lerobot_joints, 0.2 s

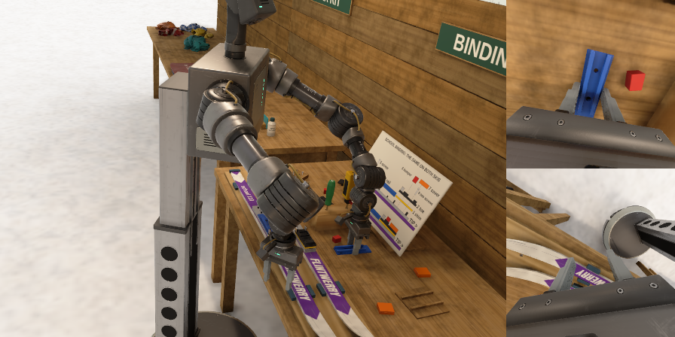R joints 77 56 -122 135 -62 -34 -90, 282 -341 953, 0 0 -100, -95 31 0, 58. L joints 69 1 -117 61 -57 -6 -4, 513 68 834, 0 0 -100, -39 92 0, 39. Torso joints 915. Base. Camera 344 -1449 1836, -13 89 -44, 98 18 8
{"right_j1.pos": 77.2, "right_j2.pos": 56.0, "right_j3.pos": -121.8, "right_j4.pos": 134.8, "right_j5.pos": -62.3, "right_j6.pos": -34.0, "right_j7.pos": -89.8, "right_grip.pos": 53, "left_j1.pos": 68.6, "left_j2.pos": 0.8, "left_j3.pos": -116.6, "left_j4.pos": 60.5, "left_j5.pos": -56.7, "left_j6.pos": -6.2, "left_j7.pos": -4.3, "left_grip.pos": 35, "t1.pos": 914.9, "forward.pos": 0.0, "left.pos": 0.0, "turn_left.pos": 0.0}

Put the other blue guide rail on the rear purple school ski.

{"right_j1.pos": 77.2, "right_j2.pos": 56.0, "right_j3.pos": -121.8, "right_j4.pos": 134.9, "right_j5.pos": -62.3, "right_j6.pos": -34.1, "right_j7.pos": -89.7, "right_grip.pos": 53, "left_j1.pos": 70.2, "left_j2.pos": 2.3, "left_j3.pos": -114.7, "left_j4.pos": 65.0, "left_j5.pos": -59.0, "left_j6.pos": -7.7, "left_j7.pos": -0.3, "left_grip.pos": 28, "t1.pos": 915.0, "forward.pos": 0.0, "left.pos": 0.0, "turn_left.pos": 0.0}
